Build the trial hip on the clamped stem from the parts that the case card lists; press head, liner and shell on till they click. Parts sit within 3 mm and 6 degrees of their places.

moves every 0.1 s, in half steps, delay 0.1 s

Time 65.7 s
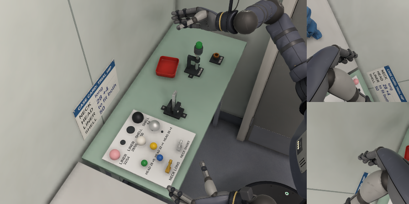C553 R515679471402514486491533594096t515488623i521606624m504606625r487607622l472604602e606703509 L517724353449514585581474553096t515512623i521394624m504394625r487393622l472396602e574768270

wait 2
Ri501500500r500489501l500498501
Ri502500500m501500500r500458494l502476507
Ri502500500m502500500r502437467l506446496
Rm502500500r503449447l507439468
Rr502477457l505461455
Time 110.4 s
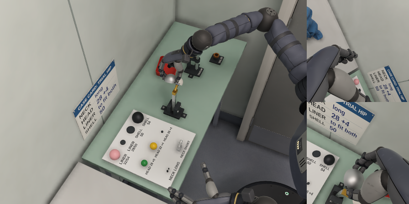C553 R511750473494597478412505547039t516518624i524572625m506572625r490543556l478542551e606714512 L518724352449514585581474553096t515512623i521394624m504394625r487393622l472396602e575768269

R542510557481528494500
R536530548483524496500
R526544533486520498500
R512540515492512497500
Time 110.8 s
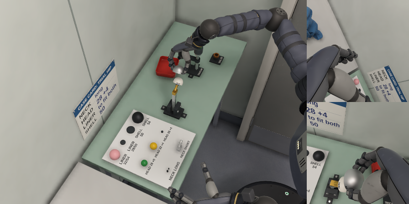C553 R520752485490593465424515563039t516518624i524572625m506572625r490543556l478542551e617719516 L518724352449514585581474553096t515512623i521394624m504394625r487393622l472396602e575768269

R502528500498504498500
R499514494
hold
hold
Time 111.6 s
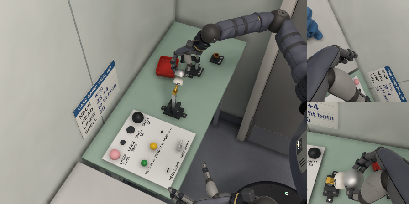C553 R521759486489592462427519566039t516518624i524572625m506572625r490543556l478542551e620721517 L518724352449514585581474553096t515512623i521394624m504394625r487393622l472396602e575768269

R494514485
R492518485
R494516487500500498500
R494512487e490494497
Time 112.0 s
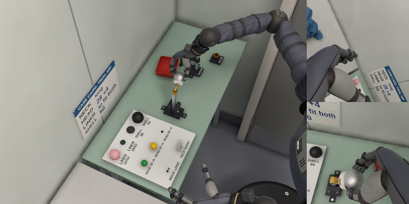C553 R520762483490592462428519567039t516518624i524572625m506572625r490543556l478542551e617721517 L518724352449514585581474553096t515512623i521394624m504394625r487393622l472396602e575768269

R494512489e492492497
R494512489
R495510491
R497512492
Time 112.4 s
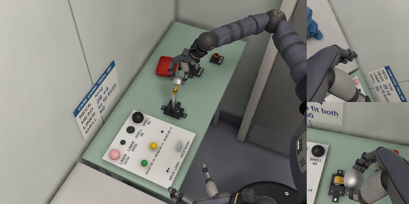C553 R519764481490592462428520567039t516517624i524572625m506572625r490543556l478542551e615720516 L518724352449514585581474553096t515512623i521394624m504394625r487393622l472396602e575768269

R497512494
hold
hold
R500506500t501514498i499494499m500493498
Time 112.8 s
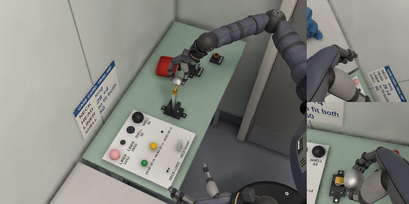C553 R518764480490592462428520567039t515517624i524571625m506571625r490543556l478542551e615720516 L518724352449514585581474553096t515512623i521394624m504394625r487393622l472396602e575768269

R501500504t500501500i500500501m500500501
R501498504498500500500t500499500i500502500m500502500
R503498504496500503500t500498500i500503500m500503500
R507492509491502507500t500497500i500504500m500503500
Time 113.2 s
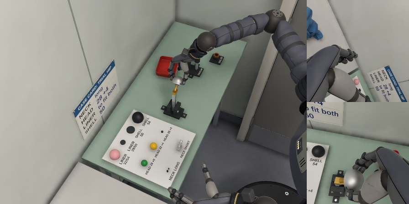C553 R518764481490592461428520567043t515515624i524572626m506573625r490543556l478542551e615720516 L518724352449514585581474553096t515512623i521394624m504394625r487393622l472396602e575768269

R512486515483504512500t500496500m500503500
R514486518482504514500t500499500i500504500m500504500r500499502l500499501
R512488517484504514500t500501500r500498506l501498505
R507494509489502509500t500502500r500498504l500498504
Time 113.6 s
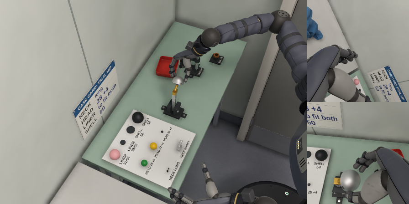C553 R520762483482586453428521566050t515512624i524577626m506577625r490543556l478542551e622723518 L518724352449514585581474553096t515512623i521394624m504394625r487393622l472396602e575768269

Rt500502500r500497504l501498506
Rr500498504
Rl501499504
R500498500t500504500i500495500m500496500r500501504
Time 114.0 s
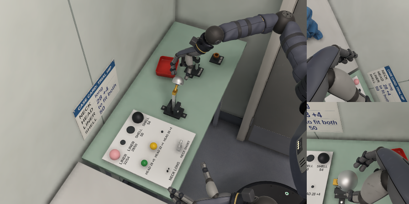C553 R521761484478583449428521566049t515514624i524579625m506579625r490540562l479539557e626724518 L518724352449514585581474553096t515512623i521394624m504394625r487393622l472396602e575768269

R500498500500500498500t500512500i500488500m500488500
Rt500512500
Rt501514498i499494499m500494499r500500499l500501499
Rt499500500i500498500m500498500r500500501l500501500
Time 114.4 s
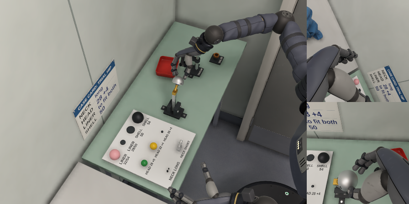C553 R521761484479583449428522566030t515523624i524569626m506569625r490540566l479539560e626724518 L518724352449514585581474553096t515512623i521394624m504394625r487393622l472396602e575768269

R500500500t500504499i499495499m500496499r499500500
R500502498t502522492i498486496m499487495r500500498l500500499
Rt500505499i500497499m500497499r500500499l500499500
R500502498t499494502i501505501m500504502r500500501
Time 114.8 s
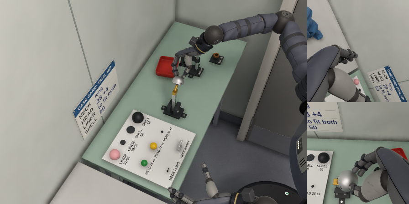C553 R521761484479583449428522566014t516533622i523561624m506562623r490540565l478540559e625724518 L518724352449514585581474553096t515512623i521394624m504394625r487393622l472396602e575768269

R497506496t499488504i501507502
R497506494t499490503r500500501 L498500500
R497510492t500496501i500501501m501504502
R494516489t501500500
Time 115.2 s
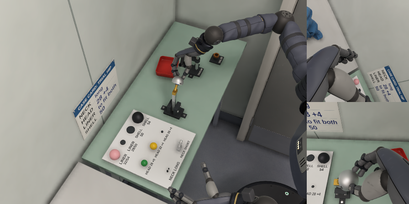C553 R520761484478583449428522566024t515526625i524567626m506564624r490540566l478539559e625724518 L518724352449514585581474553096t515512623i521394624m504394625r487393622l472396602e575768269

R494520483i500499500m501505503
R493526479m500506503
R491530475t500502499m500507504
R490534471m500507505 L496502497
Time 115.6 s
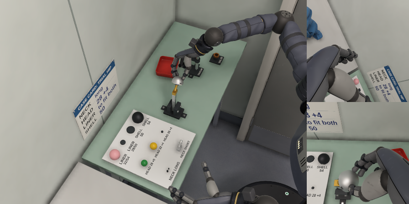C553 R520762484477583450428521567024t515526625i524567626m506563622r490540566l478539559e624724518 L519724352449514585581474553096t515512623i521394624m504394625r487393622l472396602e575768269

R491528477i500498499
R491526481t503509499i499493498m500495498r500500499l501501500
Rr500500498l501501499
Rm500493497
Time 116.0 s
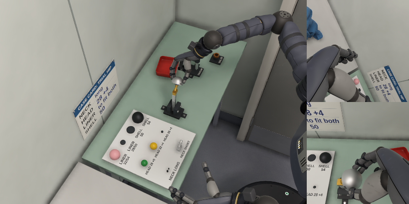C553 R519764482477583449428521566037t512520624i524571626m506572627r490540566l479539559e623724518 L519724352449514585581474553096t515512623i521394624m504394625r487393622l472396602e575768269

R496518486m500493498l500500498
R496520484r500500499
R493524481
R493528477
R491532475
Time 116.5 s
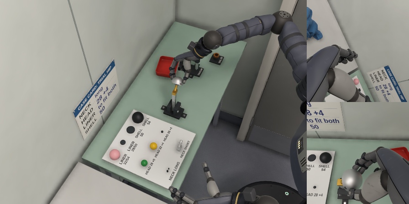C553 R519764482477583449428521566037t511520624i524571626m506571626r490540564l479539557e623724518 L519724352449514585581474553096t515512623i521394624m504394625r487393622l472396602e575768269

R491534475
hold
R493528477 L492504497
Rt503519498i499489499m500491498r500501499
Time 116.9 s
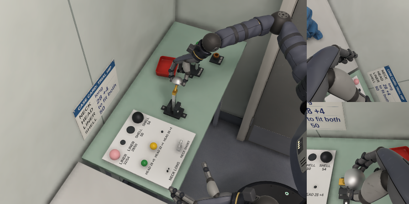C553 R518766480478583449428522566042t513515625i525572626m506573626r490540564l479539557e622724518 L518724352449514585581474553096t515512623i521394624m504394625r487393622l472396602e575768269

Rt502516498i499492499m500492498
R503496504t499500500i499500500m500498500r500499500
R504486514t499493500i500505500m500502500r500499501 L502500502
R504486512t499492500i500505500m500503500 L500500502
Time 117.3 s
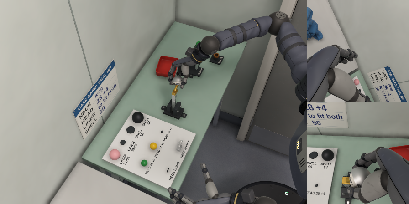C553 R517768478479583449428522565037t514520625i524570626m506573627r490540563l479539557e621725518 L518724352449514585581474553096t515512623i521394624m504394625r487393622l472396602e575768269

Rt499493500i500505500m500504500
Rt499494500i500505500m500505500
Rt501493500i500511500m500510499r500500501l500500501
R498500498t501497500i500509500m500508499r500500502l500500502 L500500498
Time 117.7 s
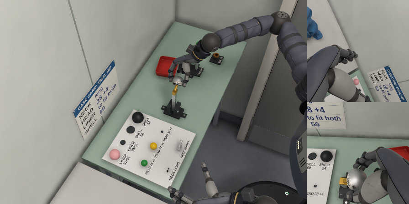C553 R518766480479583449428522566051t513511625i524577626m507578627r490540564l479539557e622724518 L518724352449514585581474553096t515512623i521394624m504394625r487393622l472396602e575768269

Rm500504499 L502500498
R504496503t501501499i499501499
R509488509
R512478517
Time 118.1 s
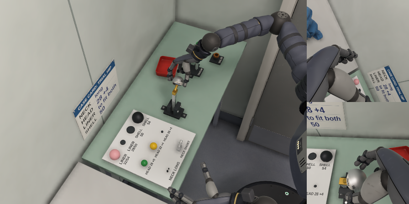C553 R518765480479583449428522566060t514509625i524584625m507584626r490540566l478539559e622724518 L518724352449514585581474553096t515512623i521394624m504394625r487393622l472396602e575768269

R513474523
R511478519
R508486513
R503492508
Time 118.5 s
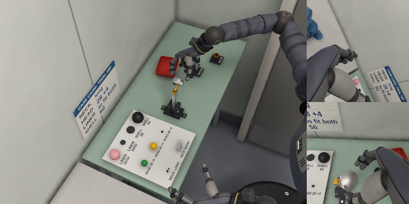C553 R521761484479583449428522566060t515509624i523584625m507584626r490540566l478539559e625724518 L518724352449514585581474553096t515512623i521394624m504394625r487393622l472396602e575768269

hold
hold
hold
R500502500498498500500t500497500i500503500m500503499 L500500500
R498502502494494499500
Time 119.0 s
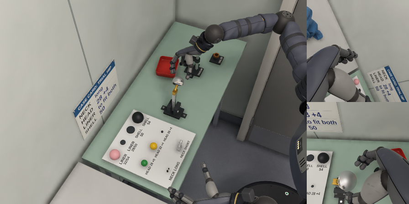C553 R521760485479583449428522566060t515509624i523584625m507584626r490540566l478539559e626724518 L518724352449514585581474553096t515512623i521394624m504394625r487393622l472396602e575768269

R497504504490490497500m500503500
R494504503483486496500
R493506505479484495500
R491506505475482495500
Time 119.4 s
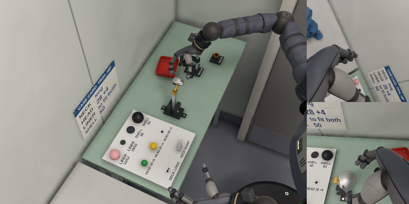C553 R520761485484579441424528558065t514507624i523587625m507587625r490540566l478539559e625725518 L518724352449514585581474553096t515512623i521394624m504394625r487393622l472396602e575768269

R491508505473480495500
R491508505475480495500
R493504505477482497500
R494504503482484498500
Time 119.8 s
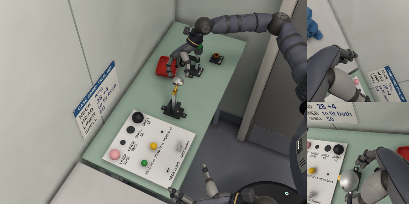C553 R519762486498565424418542538065t514507624i523587625m507587625r490540566l478539559e620726517 L518724352449514585581474553096t515512623i521394624m504394625r487393622l472396602e575768269

R496504503488490498500
R498502502492494497500
hold
hold
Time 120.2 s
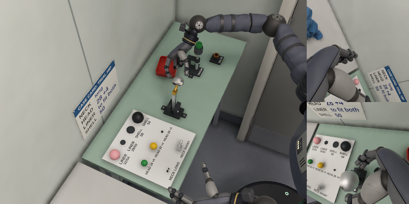C553 R518762486505558419416546528065t514507624i523587625m507587625r490540566l478539559e617727517 L518724352449514585581474553096t515512623i521394624m504394625r487393622l472396602e575768269

hold
R499504494t501506500i500494500m500495500e504494499
R500508486
R502512482502500500500t500506500i500494500m500495500
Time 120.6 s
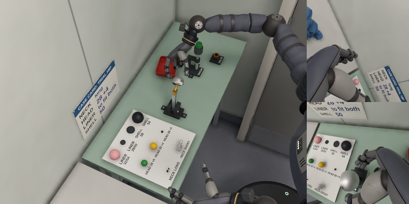C553 R518762486505558419416546528063t515508624i523586625m507586625r490540566l478539559e617726517 L518724352449514585581474553096t515512623i521394624m504394625r487393622l472396602e575768269

R500512486t500505500i500495500m500495500
R501510490t500504500i500495500m500495500
R501506492t500504500i500495500m500495500
Rt500504500i500495500m500495500
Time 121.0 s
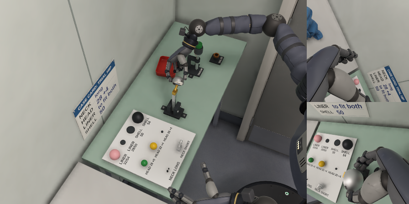C553 R518765483505559419416546528049t515515624i523578625m507580625r490540566l478539559e617726517 L518724352449514585581474553096t515512623i521394624m504394625r487393622l472396602e575768269

Rt500504500i500496500m500495500
R500500500i500501500m500495500
Ri500499500m500498499
Rt501513498i500494499m500494498r500501498l501500499
Rt502523495i499489498m499490496r500500497l501500497
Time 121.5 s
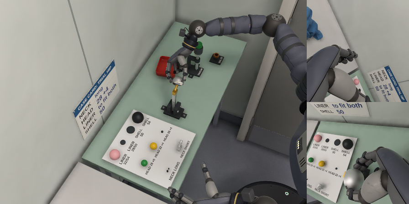C553 R518765482505559419416546528042t515517624i524575625m507575625r490540566l478539559e617726517 L518724352449514585581474553096t515512623i521394624m504394625r487393622l472396602e575768269

Rt502525494i499488498m499488497
Rt502525493i499487497m499486496r500500497
Ri499487497r500500497l500500498
Rt501525494l501501498
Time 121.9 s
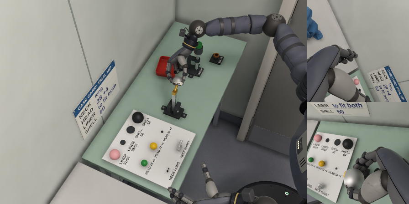C553 R518765482505559419416546528039t516520624i524573625m506574625r490540562l479539556e617726517 L518724352449514585581474553096t515512623i521394624m504394625r487393622l472396602e575768269

Rm500487496r500500497l501501498
R502498502506504501500l500501498
R504496503514508500500
R505492505520510499500r500501498l500500498
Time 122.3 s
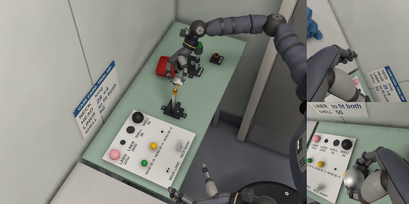C553 R518765482503561421416545532039t515520624i524573625m506574625r490540559l479540553e618726517 L518724352449514585581474553096t515512623i521394624m504394625r487393622l472396602e575768269

R505492505522510499500
R506492503524512499500
R506490501526512501500r499501499l500501499
R506488501528512500500
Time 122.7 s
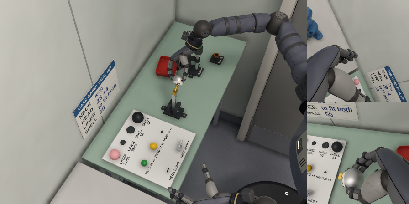C553 R519764484497574433420539546039t515520624i524573625m506574625r491541557l479540552e620724517 L518724352449514585581474553096t515512623i521394624m504394625r487393622l472396602e575768269

R506488501528514498500
R506488497526512499500r500501499
R504488497522510501500
R504490497520510501500
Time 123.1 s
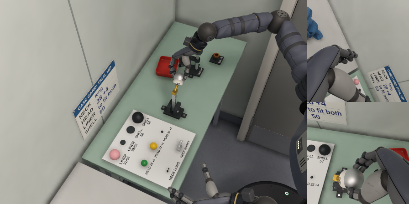C553 R520762484492586450425528560039t515520624i524573625m506574625r490542556l478541551e620722517 L518724352449514585581474553096t515512623i521394624m504394625r487393622l472396602e575768269

R504492497516508500500
R504494497510504499500
hold
R500500500
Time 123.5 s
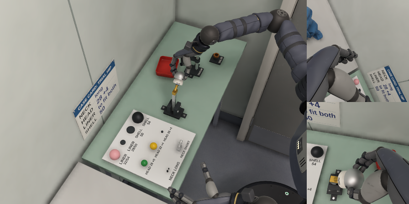C553 R521760484490591459428522566039t515520624i524573625m506574625r490542556l478541551e619721517 L518724352449514585581474553096t515512623i521394624m504394625r487393622l472396602e575768269

hold
hold
R497504494
R495510491498500500500e496496499
R492514489e496494499
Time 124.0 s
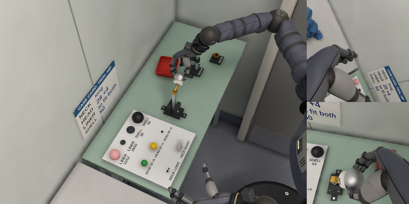C553 R520761483490591459428522566039t515520624i524573625m506574625r490542556l478541551e619721517 L518724352449514585581474553096t515512623i521394624m504394625r487393622l472396602e575768269

R492512489
R494512489
R494512489
R494512489
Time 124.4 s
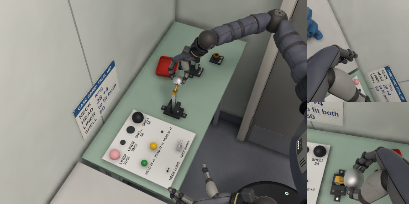C553 R519764481490590458428522566039t515520624i524573625m506574625r490542556l478541551e617720516 L518724352449514585581474553096t515512623i521394624m504394625r487393622l472396602e575768269

R497514490
R497514492
hold
hold
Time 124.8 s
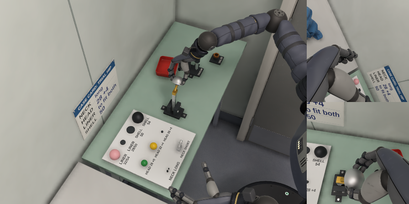C553 R518764480489590459428521566039t515519624i524572625m506573625r490542556l478541551e616720516 L518724352449514585581474553096t515512623i521394624m504394625r487393622l472396602e575768269

R500506498t502516497i499493499m500493499
R502500502t500503500i500499500m500499500
R500500502500500500500t500499500i500501500m500501500
R503498504498500502500t500498500i500502500m500502500
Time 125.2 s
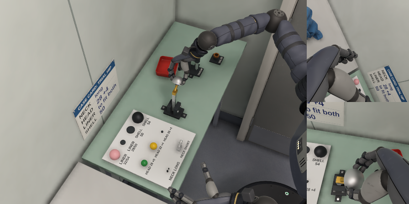C553 R518764480489590459428522566041t515518625i524573625m506574625r490542556l478541551e616720516 L518724352449514585581474553096t515512623i521394624m504394625r487393622l472396602e575768269

R507492509493502507500t500497500i500504500m500504500
R510488517485504512500t500497500i500504500m500504500
R513488521484504514500t500497500m500502500r500499502l500499501
R513488519487502512500m500501500r500497503l501497503
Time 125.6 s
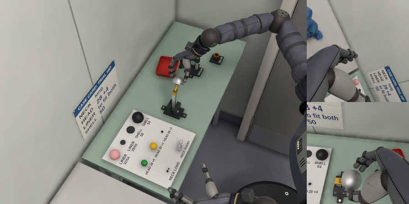C553 R520762483483586452428522566048t515515624i524577625m506578625r490542556l478541551e621722517 L518724352449514585581474553096t515512623i521394624m504394625r487393622l472396602e575768269

R508492511493502507500r500499506l500498505
Rt500501500i500501500r500499504
Rt500501500m500501500r500499503l500500502
Rr500500502l501500502
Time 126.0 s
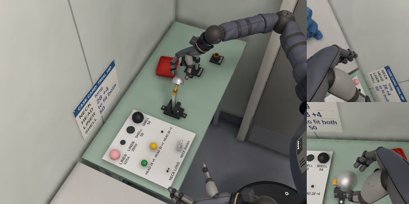C553 R521760485478583449428522566049t515514624i524578625m506578625r490540562l478539556e626724518 L518724352449514585581474553096t515512623i521394624m504394625r487393622l472396602e575768269

Rt500505500i499496500m500496500r500501504l501500504
Rt500512500i499488500m500488500
R500500500500498500500t500512500
Rt501505499i500499500m500498500
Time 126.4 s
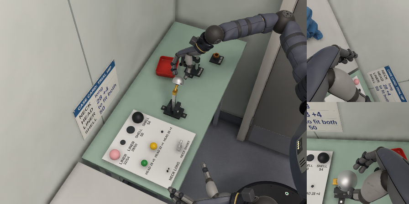C553 R521761485479583449428522566035t515522625i523571625m506571625r490540566l479539560e626724518 L518724352449514585581474553096t515512623i521394624m504394625r487393622l472396602e575768269

Rt502522494i499491498m500490497r500500498l500500498
Rt500502500i500498500m500499500r500499500l500500499
Rt501518495i499490498m500490497r500500499l500500499
Rt502522490i499487496m500488495r500500497l500501498
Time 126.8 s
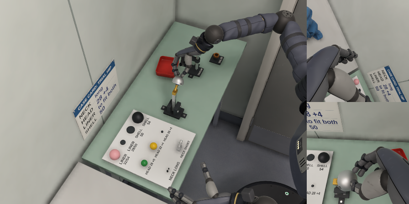C553 R521761485479583449427522565015t516534623i523565624m506565624r490540565l479539559e626724518 L518724352449514585581474553096t515512623i521394624m504394625r487393622l472396602e575768269

Rt503525489i499486496m500486495l501500497
R498502500t499486504i501506502m500506503r500500502l500500502
R498502498r500500502l500500502
Rm500510504l500500502
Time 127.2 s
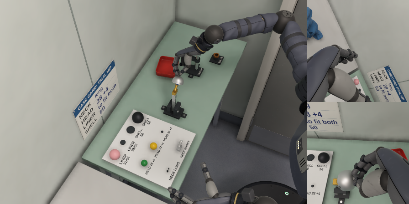C553 R521760485479583449427522565001t516543620i523560624m506559623r490540564l479539558e626724518 L518724352449514585581474553096t515512623i521394624m504394625r487393622l472396602e575768269

R499504496t499488503r500500501l500500501
R497506494t500497501
R495512491
R494516487
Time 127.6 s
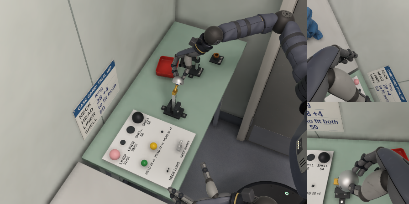C553 R520761484479583449427522565023t515527624i524565625m506566625r490540566l478539559e625724518 L518724352449514585581474553096t515512623i521394624m504394625r487393622l472396602e575768269

R494522485
R491528481m500499500
R489534477t500503499
R489534477t501509499i500497500m500496499r500500499l501500499
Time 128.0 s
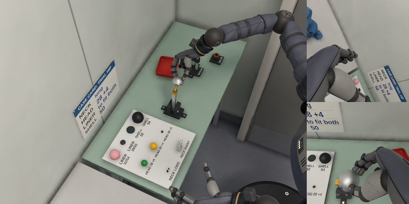C553 R520762483477583449427521566026t515526624i524566625m506568625r490540566l478539560e624724518 L519724352449514585581474553096t515512623i521394624m504394625r487393622l472396602e575768269

R489530479r500500498l501500498 L492504497
R491528479
Rt502512498
Rt501509498i499498499m500496499
